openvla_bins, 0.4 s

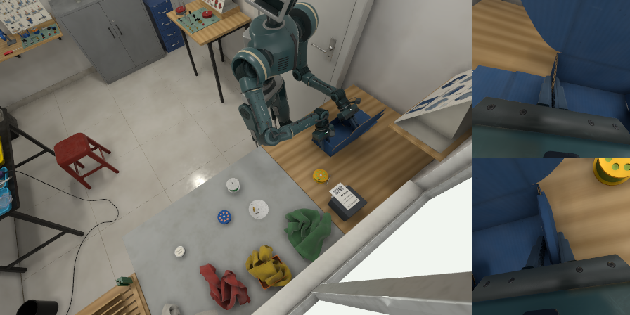R 496 -61 1240, 34 74 58, -83 53 -18, 24. L 679 -172 1256, 54 84 7, -82 54 -21, 2. Base. Camera 1116, -11 -51 -86

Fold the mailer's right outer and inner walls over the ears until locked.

128 127 126 127 129 128 32 128 128 128 128 128 128 0 128 128 128
